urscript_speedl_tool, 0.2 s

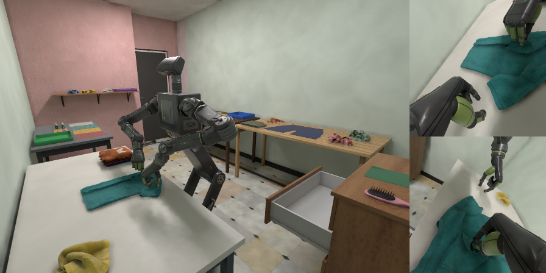R -395 536 1120, 2 99 -10, 28 -10 -95, 0, tips 14 42 124, 17 52 126, 7 44 66, -9 40 59, -21 40 53. L -272 505 903, 8 100 5, 99 -8 6, 13, tips 15 -27 124, 15 -66 126, 6 -44 75, -10 -40 66, -21 -39 60. Base. Camera 1370, -1 27 96, 100 2 0

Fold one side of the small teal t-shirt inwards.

speedl(in_tool([0.001, 0.065, 0.000, 0.70, 0.02, 0.09]), a=5) # right
rq_move(255) # right
set_thumb([0.000, 0.000, 0.000]) # right
set_index([0.000, 0.000, 0.000]) # right
set_middle([0.000, 0.000, -0.005]) # right
set_ring([-0.002, 0.005, -0.008]) # right
set_little([-0.002, 0.005, -0.005]) # right
speedl(in_tool([0.000, 0.000, 0.000, 0.00, 0.00, 0.00]), a=5) # left
rq_move(221) # left
set_thumb([0.000, 0.000, 0.000]) # left
set_index([0.000, 0.000, 0.000]) # left
set_middle([0.000, 0.000, 0.000]) # left
set_ring([0.000, 0.000, 0.000]) # left
set_little([0.000, 0.000, 0.000]) # left
set_base([0.000, 0.000, 0.00])
